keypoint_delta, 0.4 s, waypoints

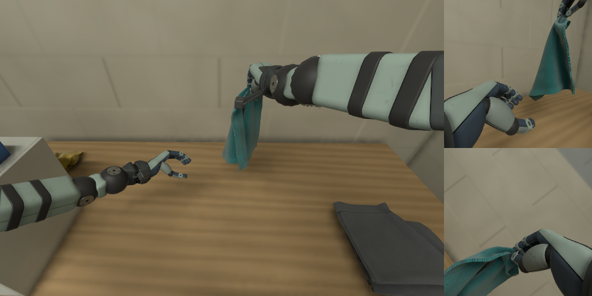R 80 243 523, -8 82 56, -14 -57 81, 0, tips 15 40 101, 17 52 106, 2 49 105, -11 44 102. L -113 468 456, 83 55 8, -9 26 -96, 40, tips 12 -13 105, 17 -65 105, 4 -66 105, -10 -66 103. Base. Head 0 40. Camera 731, 0 65 76, 100 0 0

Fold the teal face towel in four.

R500500500t502525483i500476489m501490495r500500500 L500500500500499504500501496t500500500i500501500m500500500r500500500
